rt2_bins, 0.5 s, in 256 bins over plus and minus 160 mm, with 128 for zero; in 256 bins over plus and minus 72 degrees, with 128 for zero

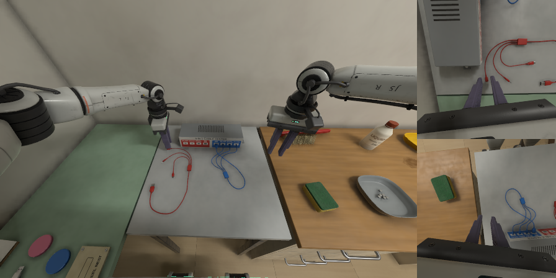R 473 -236 139, 0 0 -100, 26 97 0, 25. L 592 197 42, 0 0 -100, -99 -11 0, 25. Base. Head 1 46. Camera 151 1 528, 70 1 -72, 1 -100 0

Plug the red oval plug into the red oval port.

0 128 128 128 128 128 128 205 128 128 127 128 129 129 206 128 128 128 128 128
